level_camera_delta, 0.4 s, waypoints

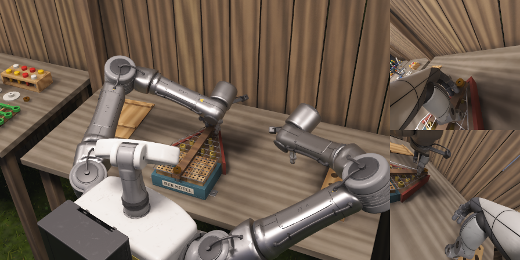R 265 1015 1226, 0 100 0, 11 0 99, 60, tips 12 13 134, 26 89 136, 7 89 135, -11 43 71. L 20 1079 1464, 0 100 0, 47 0 -88, 39, tips 14 -23 135, 26 -78 135, 7 -80 135, -11 -43 72. Base. Camera 1188, -3 60 80, 100 4 0

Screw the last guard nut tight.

R499500502500500500499t500500500i500500500m500500500r500500500 L502501553499500500499t500500500i500499501m500501500r500500500 B500500500
